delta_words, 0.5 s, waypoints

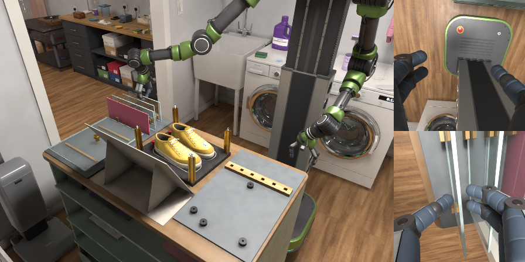R -289 759 1485, -9 99 -12, -58 -15 -80, 16, tips 0 -16 144, 12 17 145, -12 16 146. L 512 921 1143, 1 100 0, -81 0 59, 83, tips 0 51 145, 12 -49 147, -12 -50 146. Base. Camera 1748, 0 55 83, 100 0 0

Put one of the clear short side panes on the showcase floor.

R right 1 near 1 open 5t500496502i500502501m500502501 L right 0 open 1t500500500i500500500m500500500 B500500500
